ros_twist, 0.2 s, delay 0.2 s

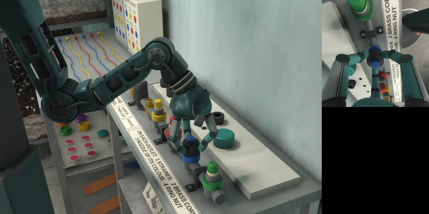R 160 -376 949, 0 0 -100, 6 100 0, 36, tips 0 -26 152, 23 13 152, -23 13 151. Base. Camera -560 -566 1468, 82 30 -48, 32 -95 -5

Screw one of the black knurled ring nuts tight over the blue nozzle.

twist: {linear: {x: -0.002, y: -0.001, z: -0.001}, angular: {x: -0.01, y: -0.02, z: -1.95}}
gripper: {position: 0.018}
thumb: {thumb_x: 0.000, thumb_y: 0.006, thumb_z: -0.004}
index: {index_x: -0.007, index_y: -0.005, index_z: -0.005}
middle: {middle_x: 0.005, middle_y: -0.003, middle_z: -0.005}
cmd_vel: {linear: {x: 0.000, y: 0.000}, angular: {z: 0.00}}
